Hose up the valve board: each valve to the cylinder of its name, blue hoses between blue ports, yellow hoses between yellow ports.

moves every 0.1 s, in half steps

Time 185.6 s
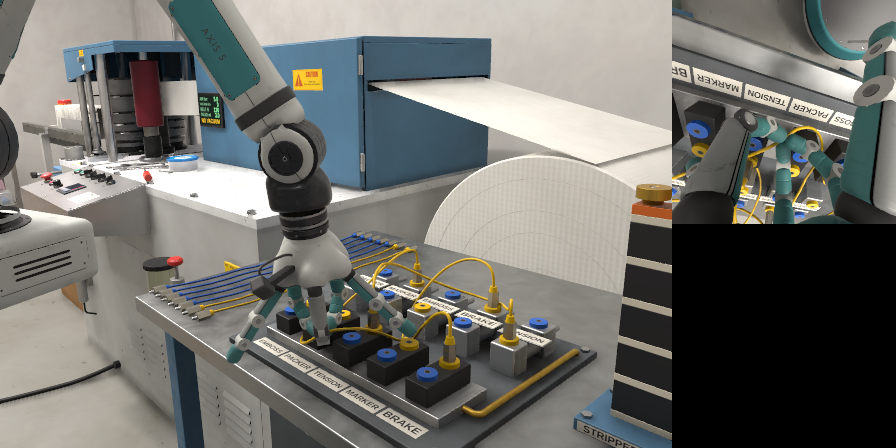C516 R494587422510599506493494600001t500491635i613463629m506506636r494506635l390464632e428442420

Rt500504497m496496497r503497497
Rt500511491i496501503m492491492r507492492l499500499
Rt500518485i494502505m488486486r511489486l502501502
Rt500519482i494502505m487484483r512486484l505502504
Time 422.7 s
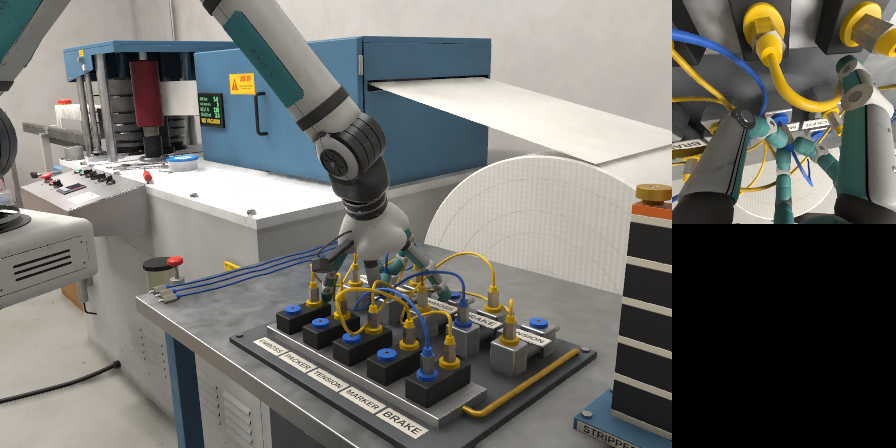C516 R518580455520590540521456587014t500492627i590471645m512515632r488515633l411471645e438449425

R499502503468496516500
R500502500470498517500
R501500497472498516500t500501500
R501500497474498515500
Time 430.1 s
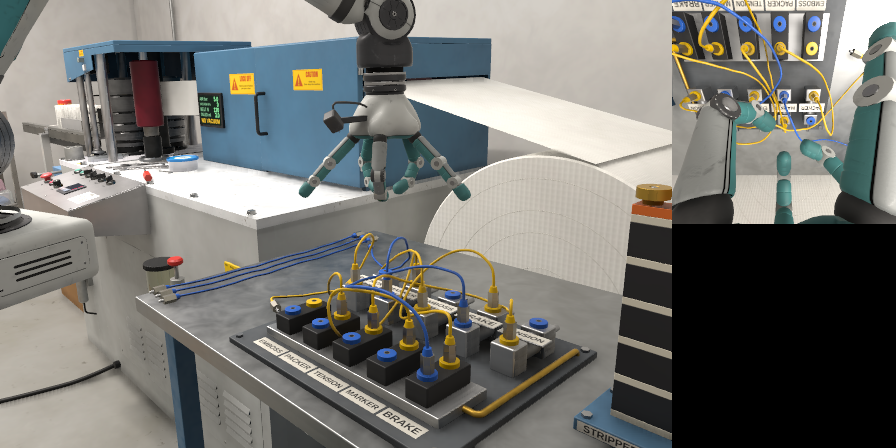C516 R518547455500600500524500597040t500472633i613463629m516522632r484522632l387463629e428443432

hold
hold
R473502509498494501500
R444504521496488500500
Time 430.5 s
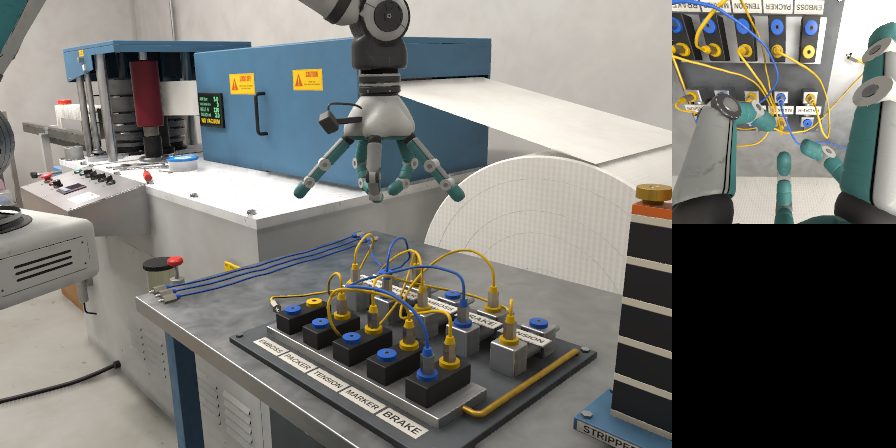C516 R515548456499600499521501598040t500471633i613463629m516523632r483523633l387463629e427442433

R419506534491482499500
R405508542489476500500
R397512545487472501500
R395516544486468502500
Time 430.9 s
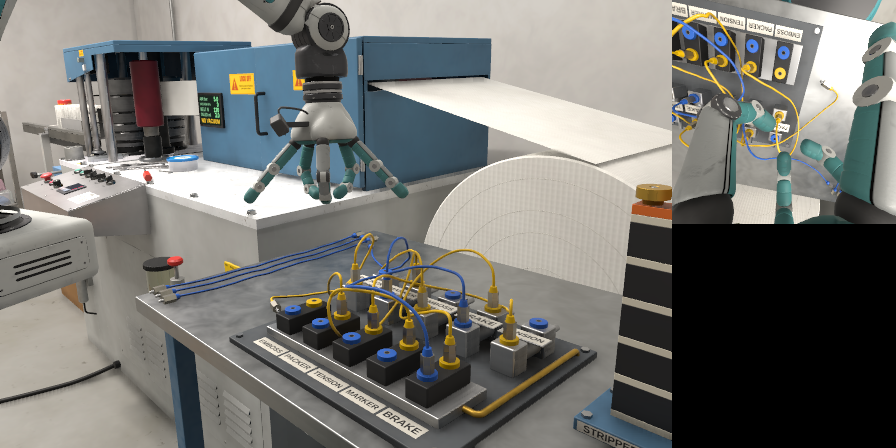C516 R494551465501599490502510599040t500471633i613463629m516523632r483523633l387463629e415437435

R397524545484466502500
R403534543485466500500
R421558533487468499500
R443580524488472498500
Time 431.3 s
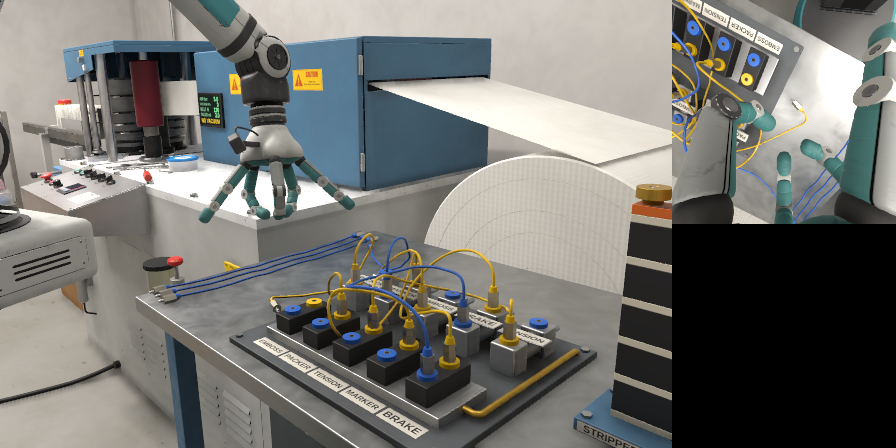C516 R474561474506598479477522595040t500471633i613463629m516523632r484523633l387463629e407435438

R470594512491478499500
R492596501493486499500
R499586498497494499500
R499570498
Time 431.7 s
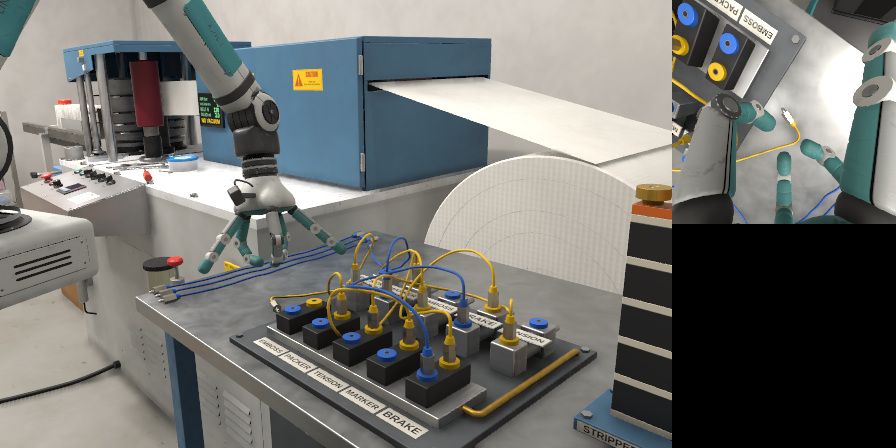C516 R472581475509596475469527591040t500471633i613463629m516523632r484523633l387463629e416441448

R499552498
R501536497
R501518497
R499504498
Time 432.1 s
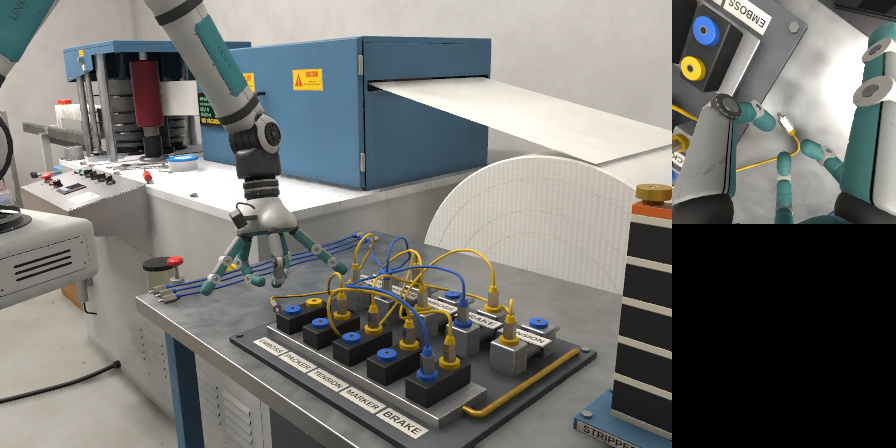C516 R472588474509596475469526591040t500471633i613463629m516523632r484523633l387463629e421445452

hold
hold
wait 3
R502498499
hold
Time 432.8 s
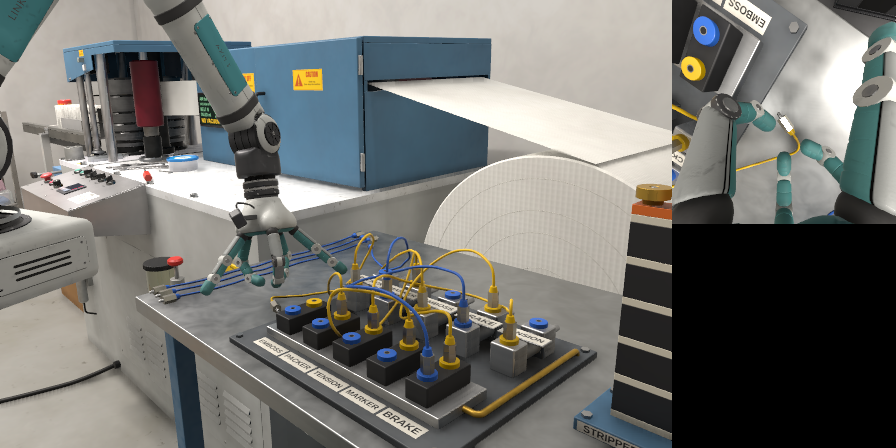C516 R472588475509597475469526591040t500471633i613463629m516523632r484523633l387463629e421445452

hold
hold
R500522494500498500500
R501544491501496502500
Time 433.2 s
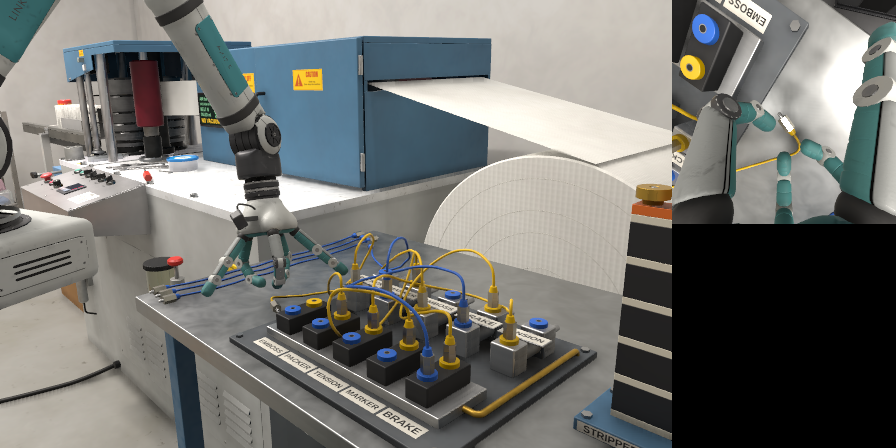C516 R472590474509596475468526591040t500471633i613463629m516523632r484523633l387463629e422446453

R501540493
R501524497
R497514499
R497508499t500502500m499499500r501499500
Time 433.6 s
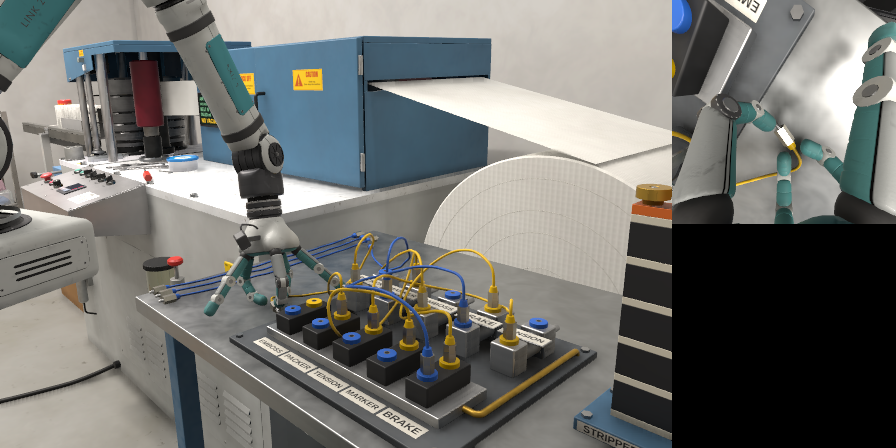C516 R473597474508597476467526591040t500471633i613463629m516523632r484523633l387463629e426449456

R499504498t500506500m497496500r503496500
hold
R499500498t500505500m497496500r503496500
R499502498t500505500m497496500r503496500
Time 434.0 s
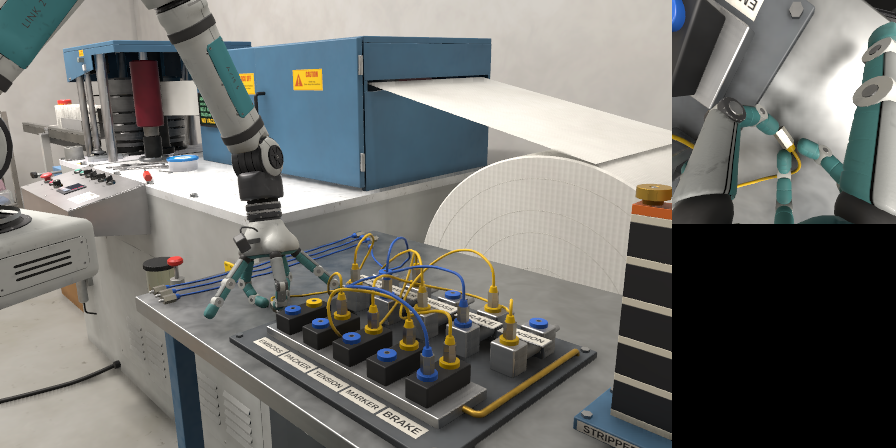C516 R473598474508597476467526591031t500477633i613463629m514519633r486519633l387463629e427450456

Rt500504500m497496500r503496500
R500498500t500504500m497496500r503496500
R499492498t500499500m497496500r503496500
R499482498t500501499m499499499r501499499
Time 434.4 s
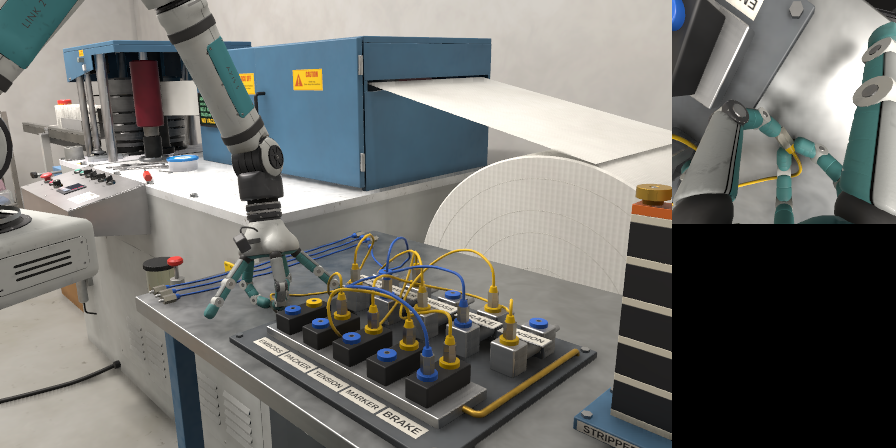C516 R473597474508597476467526591023t500480633i613463629m511515633r488516633l387463629e427449456

R499468498t500503497i497501502m499498497r502498497l502501502
R499456498t500505496i494502505m498498496r503497496l505502505
R499456498i494502505m497497497l507503506
R499464498t500505497i494502505l507502506
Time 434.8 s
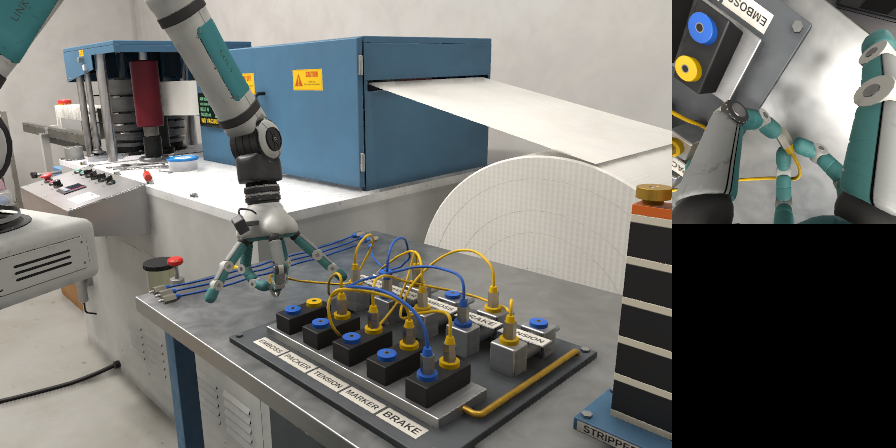C516 R473589474508597476467526591021t500481632i608465633m511514631r489515632l391464633e422445452

R499480498i494502505l506502505
Ri494502505m497498499l506502505
Ri494502504l506502504
R500498500i494502504
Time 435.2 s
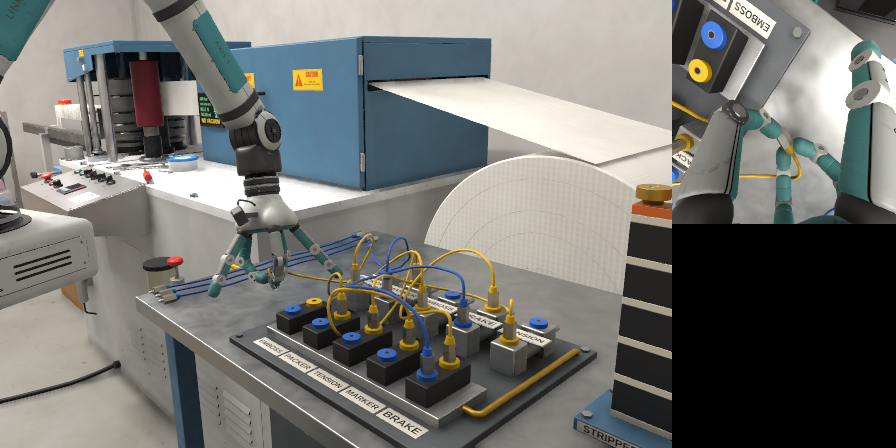C516 R473587474508597476467526591020t500482632i602467638m511514631r489515632l398467639e421444451

R500494500i493502504m497497498
R499474498i493502504r503497498l504501502
R499450498502500499500i493502504l505502503
R500426496509504501500t500505496i494502503l506502503
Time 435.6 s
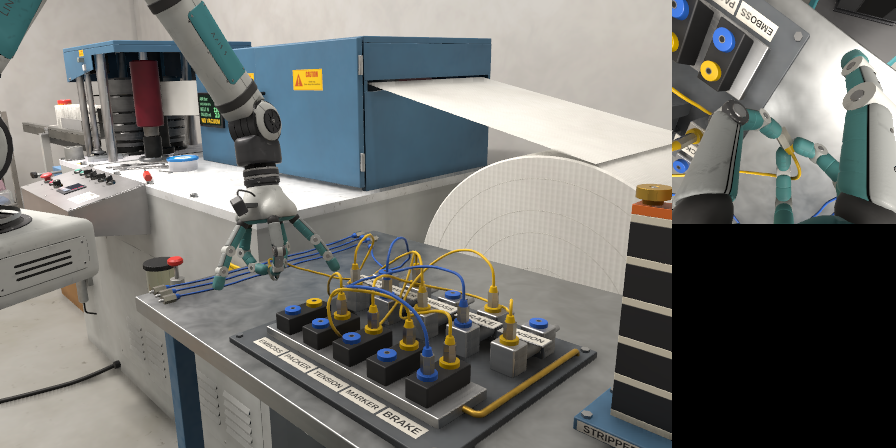C516 R473581474509597476467525591020t500482632i594470643m511514631r489514632l403468641e417441448

R500412496518508506500l505502503
R504408490530512509500
R511412480540516514500i498501501l504501502
R526432459549518514500
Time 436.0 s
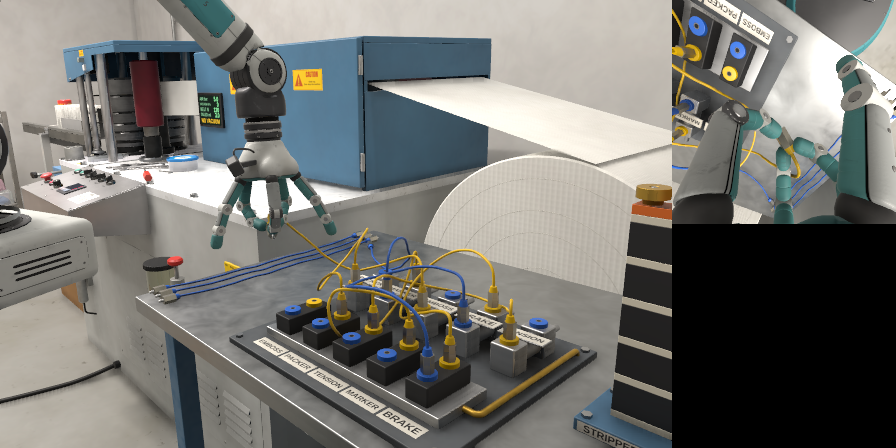C516 R474562472501600497475503597020t500482632i590471645m511514631r489514632l408470644e406434434

R544456440552520511500
R557478429551520509500
R558498426551518507500
R551516435543516504500
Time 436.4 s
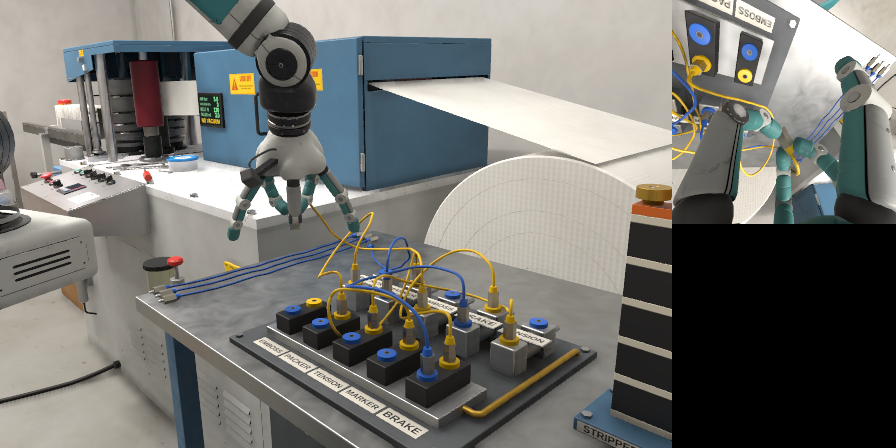C516 R485556459496593537490463592020t500482632i589471645m511514631r489514632l410471645e409434425

R539530449531512502500
R521536472519506499500
R505534491508504499500
R498520501
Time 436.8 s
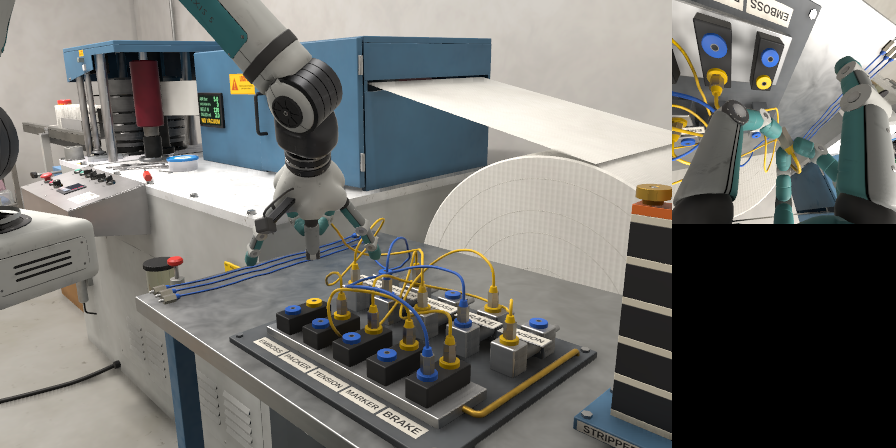C516 R491563452498585552496448585020t500482632i589471645m511514631r489514632l410470645e419438421

R496506502
hold
hold
Rt500506496m497498499r504498499
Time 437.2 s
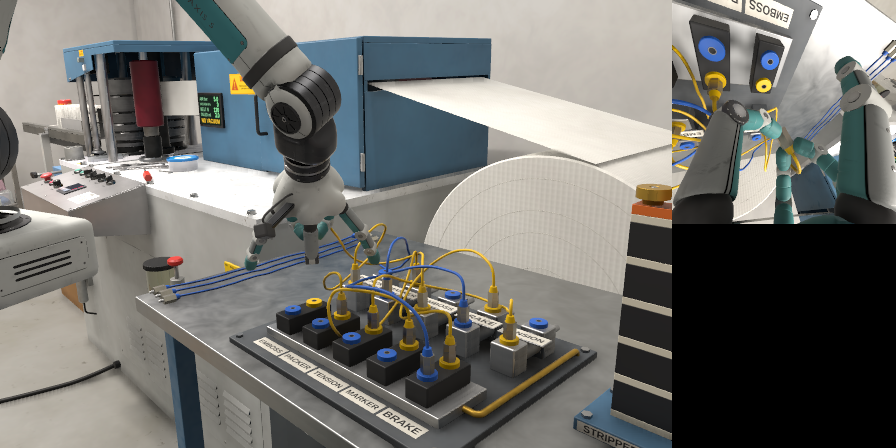C516 R490564452498586552496448586020t500482632i589471645m511514631r489515632l410470645e420438421

hold
R498500501
hold
Rt500505496r504497497
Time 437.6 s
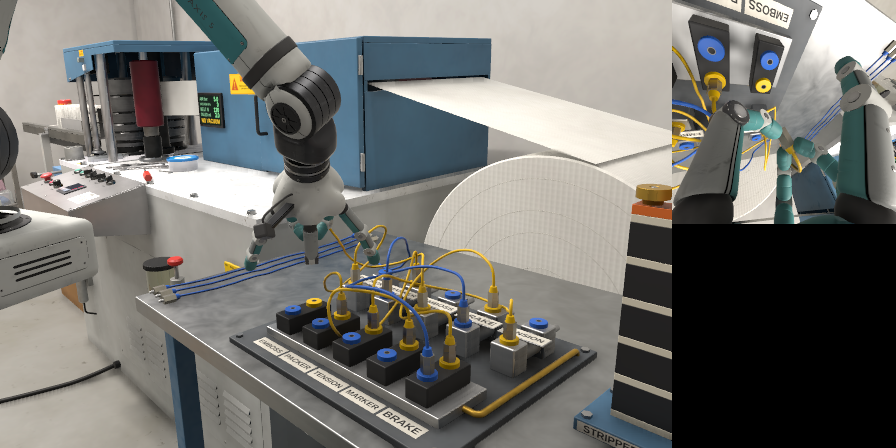C516 R490564452498586552496448586021t500482632i589471645m511515632r489515633l410470645e420438421

hold
hold
R500516500504500500500
R500538500
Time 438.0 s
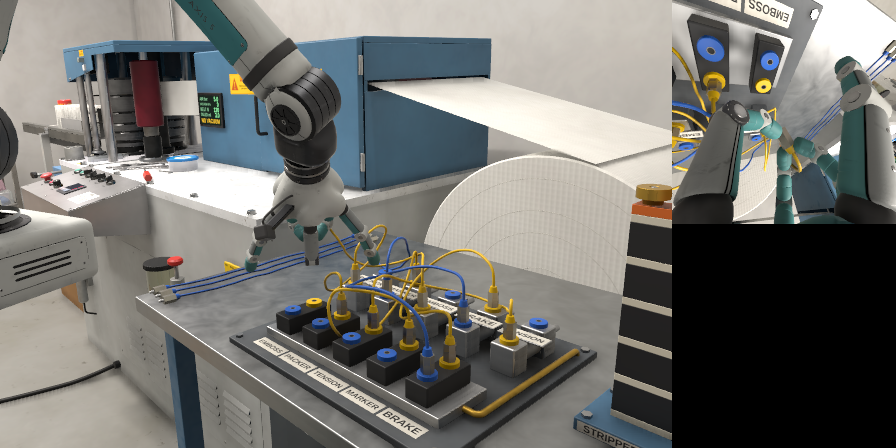C516 R490566452498585553497447585021t500482632i589471645m511515632r489515633l410470645e421439421

R499554498503500501500
R499558498
R499548498t500505497m497495497r503495497
R498534501
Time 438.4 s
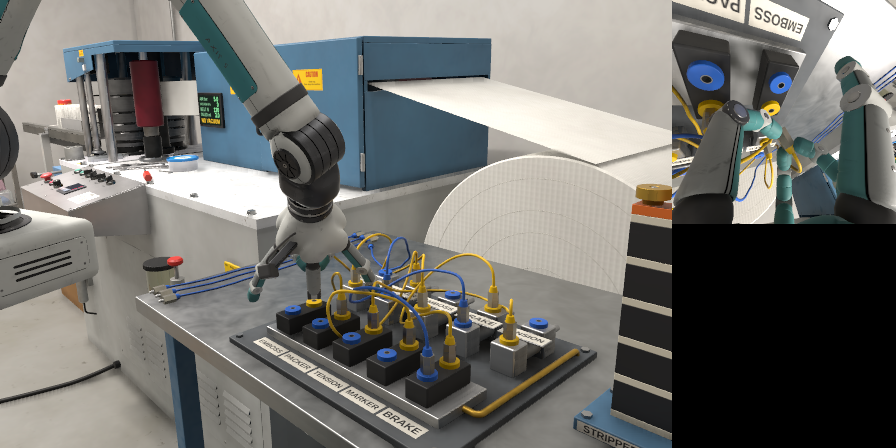C516 R490578452497584554497446584021t500482632i589471645m511515632r489515633l410471645e430444420

R497522499
R497514499
R499508498
R498504496
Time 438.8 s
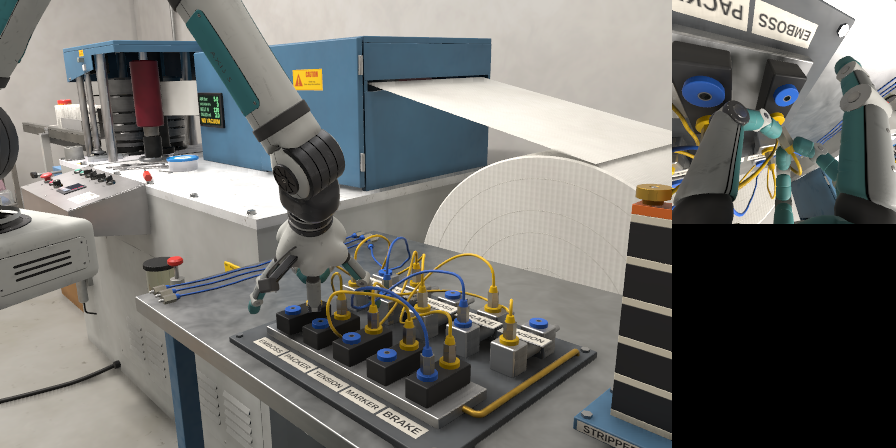C516 R490581452498584554497446584020t500482632i589471645m511514632r489514632l410471645e433445420

R498504496
R498504496
R498504496
R498504496
